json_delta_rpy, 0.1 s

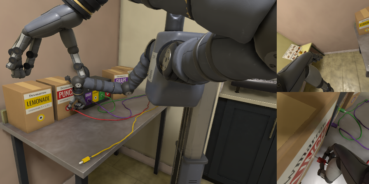R 551 -331 57, 49 18 -85, -45 -79 -42, 6, tips 18 32 107, 18 60 108, 7 45 62, -10 43 56, -22 42 51. L 385 315 441, 0 0 -100, -100 0 0, 96, tips 15 12 123, 21 -106 124, 4 -106 125, -13 -107 122, -28 -104 102. Base. Camera 237 682 523, -10 -95 -30, -99 8 8

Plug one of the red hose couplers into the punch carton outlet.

{"right": {"position": {"x": 3.1, "y": -2.1, "z": -0.4}, "rotation": {"roll": 0.0, "pitch": 0.1, "yaw": -0.4}, "grip": 0.00, "thumb": {"thumb_x": -0.2, "thumb_y": 1.1, "thumb_z": -0.6}, "index": {"index_x": 0.2, "index_y": -1.9, "index_z": -1.5}}}
